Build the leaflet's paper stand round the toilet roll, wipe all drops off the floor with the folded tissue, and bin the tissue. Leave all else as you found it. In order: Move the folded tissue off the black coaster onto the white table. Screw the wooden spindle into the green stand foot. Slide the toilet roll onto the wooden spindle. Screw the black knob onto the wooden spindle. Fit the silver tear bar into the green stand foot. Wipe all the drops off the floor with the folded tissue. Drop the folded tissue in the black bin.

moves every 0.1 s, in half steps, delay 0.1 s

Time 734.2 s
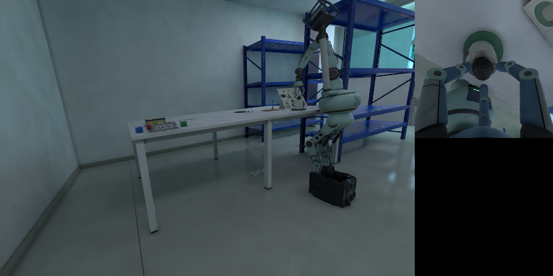C513 R752504759500600499576500566052t500466646i530517647m470517646e796372730

R448484552499418499500
R446490557497414500500
R449492557497414500500
R449494557496412501500
R449498557496412501500
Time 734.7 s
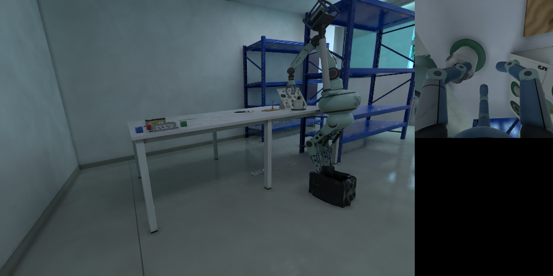C513 R738500773503600497506503600052t500466646i530517647m470517646e787377738

R450500558496412501500
R452500560496412501500
R453500558496414501500
R453502558494414503500
R453502561494412503500
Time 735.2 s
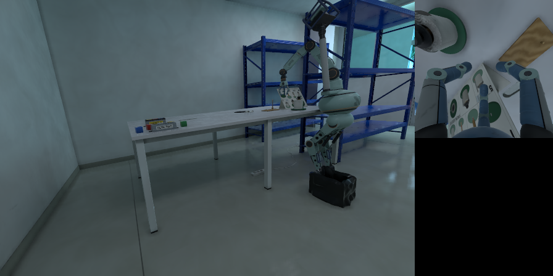C513 R725500789505600495432507573052t500466646i530517647m470517646e776386748

R455500563494414503500
R455500563494412506500
R457500563494412506500
R462502558493420504500
R465502553494426503500
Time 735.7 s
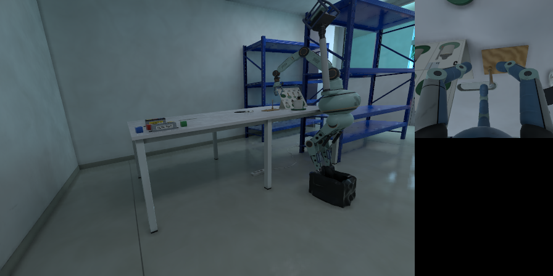C513 R713500805507600493400507501052t500466646i530517647m470517646e767398758

R469500546496438504500
R475500538496450504500
R482500528497464503500
R490500518499476501500
R494500508501488501500
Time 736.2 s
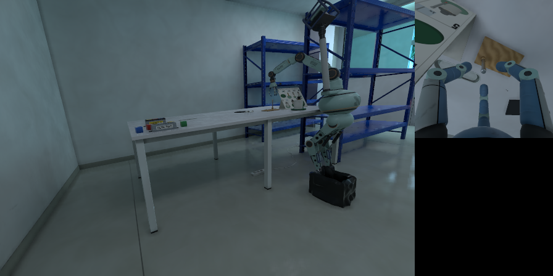C513 R707500815508599492409504459052t500466646i530517647m470517646e762407764

hold
R500500500500500500500
hold
hold
hold
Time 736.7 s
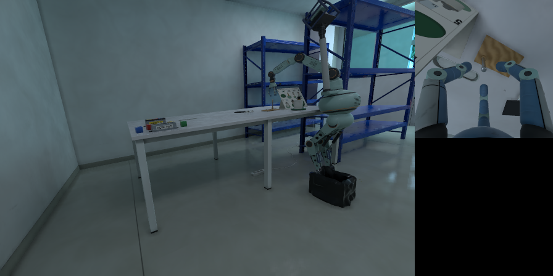C513 R707500815508599493409504458052t500466646i530517647m470517646e762407764

R491520505t500512500i490494500m510494500
R481542509
R481558509t500510500i490495500m510494500
R487562507t500508497i489494496m510494496
R494550503t500501500i498499500m503498500
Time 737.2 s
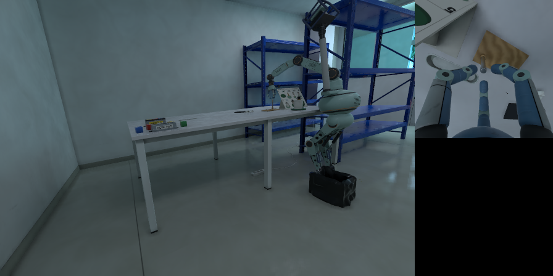C513 R703511817508599492409504458025t500480646i518510646m482511646e758415767

R499534501t500507497i490494495m509495496
R500516500t500497501i502501501m497501501
Rt500498502i503502502m497502502
Rt500496502
hold
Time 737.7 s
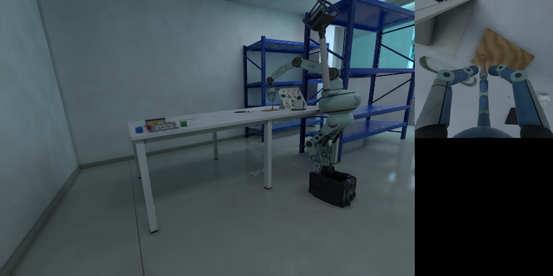C513 R703516817508599493409504458025t500479647i517510646m482510646e757418768

hold
hold
hold
hold
Rt500505500i495497500m505497500
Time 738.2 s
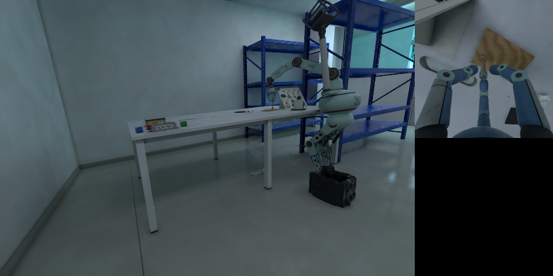C513 R703516817508599493409504458026t500479647i518511647m482511647e757418768

hold
Rt500505500i495497500m505497500
Rt500505500i495497500m505497500
Rt500505500i495497500m505497500
Rt500500499i499499499m505497499
